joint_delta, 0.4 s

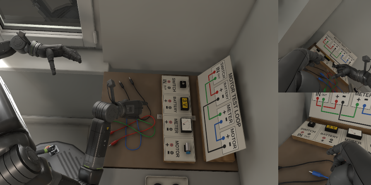R joints 20 17 -34 117 -1 -82 82, 482 -80 87, 29 46 -84, 84 -53 0, 72, tips 15 -12 123, 15 106 124, 6 43 75, -10 40 67, -22 39 60. L joints -30 36 12 131 107 -36 15, 309 166 190, 7 -99 -15, -100 -7 -6, 96, tips 15 12 123, 21 -106 124, 4 -106 125, -13 -107 122, -28 -104 102. Torso joints 320. Base. Camera 132 -564 1202, 31 40 -86, 84 -54 6

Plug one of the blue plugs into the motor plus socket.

R478499497475484539511484t500512502i500488502m500500500r500500500l500500500
